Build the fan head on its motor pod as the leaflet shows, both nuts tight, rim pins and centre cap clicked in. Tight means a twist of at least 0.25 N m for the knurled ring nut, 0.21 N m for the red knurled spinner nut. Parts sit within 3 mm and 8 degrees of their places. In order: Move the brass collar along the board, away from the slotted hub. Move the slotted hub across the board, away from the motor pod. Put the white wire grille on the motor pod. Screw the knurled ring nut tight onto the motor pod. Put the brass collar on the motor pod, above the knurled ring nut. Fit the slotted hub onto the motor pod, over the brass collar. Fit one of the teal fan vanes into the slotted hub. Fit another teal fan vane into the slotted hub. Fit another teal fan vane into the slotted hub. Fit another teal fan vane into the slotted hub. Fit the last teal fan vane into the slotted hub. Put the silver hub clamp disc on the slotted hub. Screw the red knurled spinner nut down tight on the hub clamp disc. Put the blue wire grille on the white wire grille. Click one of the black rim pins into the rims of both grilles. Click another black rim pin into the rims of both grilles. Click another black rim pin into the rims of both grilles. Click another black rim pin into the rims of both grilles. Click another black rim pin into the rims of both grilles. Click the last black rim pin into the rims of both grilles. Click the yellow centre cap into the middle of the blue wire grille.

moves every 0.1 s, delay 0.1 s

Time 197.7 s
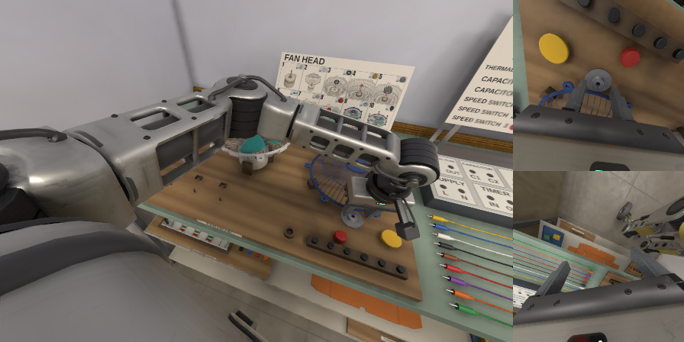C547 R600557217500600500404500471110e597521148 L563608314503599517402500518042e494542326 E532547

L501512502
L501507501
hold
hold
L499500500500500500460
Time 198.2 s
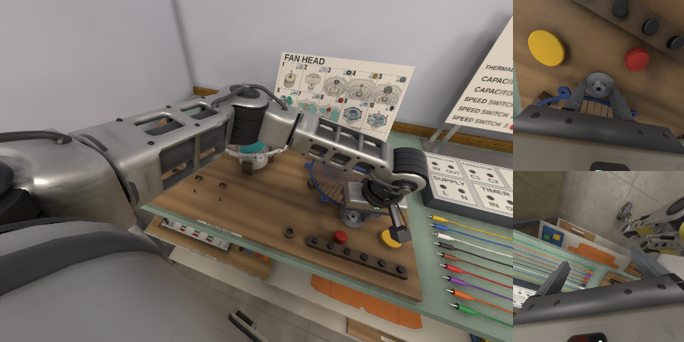C547 R600557217500600500404500471110e597521148 L564612315503599517401500517042e494544325 E532547

L499500500500500500460
L500500500500500500467
hold
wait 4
L499499495
L497499489
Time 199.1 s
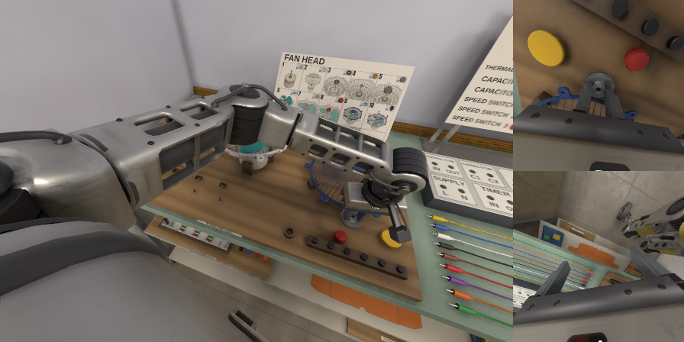C547 R600557217500600500404500471110e597521148 L563612315503599517401500517022e494544325 E532547

L497499487
L497497488
L498485491
L498472494
L496461496e496485505
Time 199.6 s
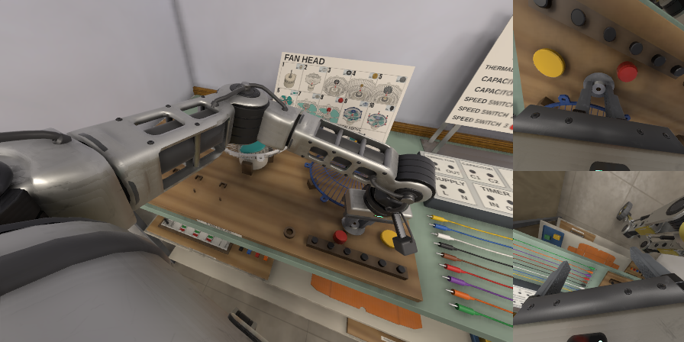C547 R600557217500600500404500471110e597521148 L562610309503599517401500517022e494542325 E532547

L493456499500500500500e492483507
L486456507e484479511
L478459516500499500500e477476514
L468466529e464481517
L460473538500498501500
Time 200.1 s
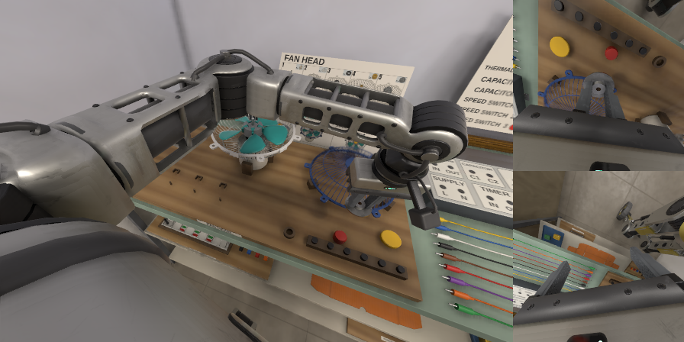C547 R600557217500600500404500471110e597521148 L556587311504598517401501517022e487532330 E532547

L456478544
L456480545500498501500
L456480545
L456480545500498500500
L455481545
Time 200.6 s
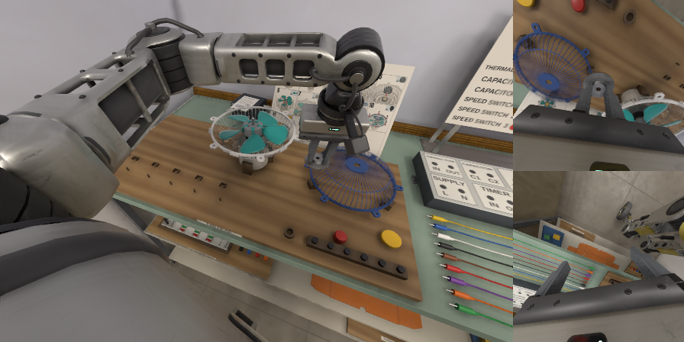C547 R600557217500600500404500471110e597521148 L533575334503599517401500514022e461526337 E532547

L456481545500498500500
L456481545
L456482544500498501500
L458488543
L462497538501498500500
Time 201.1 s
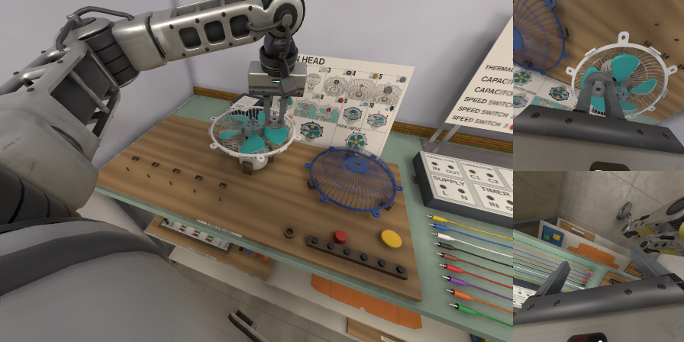C547 R600557217500600500404500471110e597521148 L510565358502599516401501511022e439524336 E532547

L475511525
L489521512
L498517503500500501500
hold
L500500500
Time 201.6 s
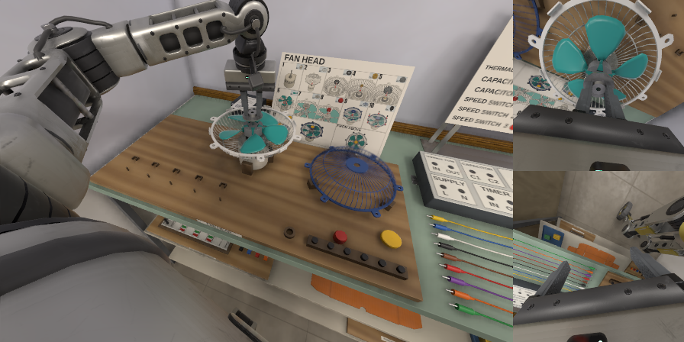C547 R600557217500600500404500471110e597521148 L498570370502599517400500509022e431526334 E532547

hold
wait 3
L501503499
L502507499
L501511500
L500513500
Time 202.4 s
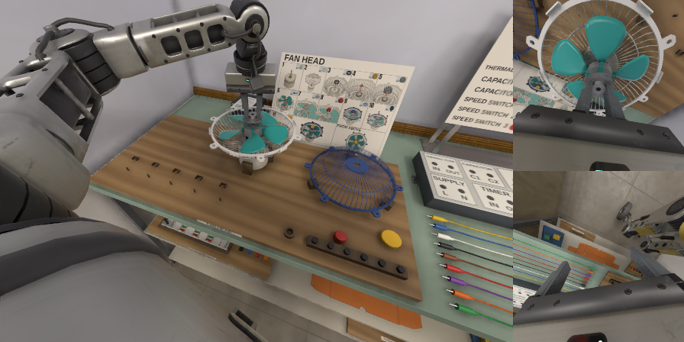C547 R600557217500600500404500471110e597521148 L499571370502599517400500509022e431527334 E532547

L500512500
L500510500
hold
L500503500
hold
